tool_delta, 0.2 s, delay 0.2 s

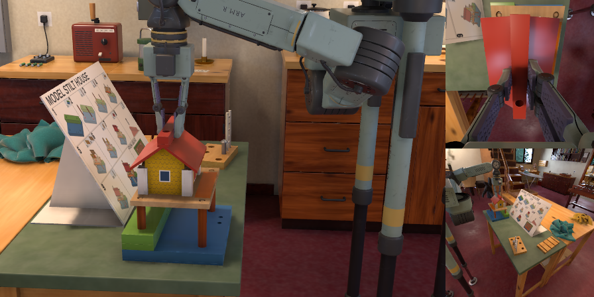R -94 287 1051, -1 100 0, 100 1 -9, 19. Base. Camera 510, 0 30 95, 100 -1 0

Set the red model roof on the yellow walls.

R500500504500500500490 B500500500
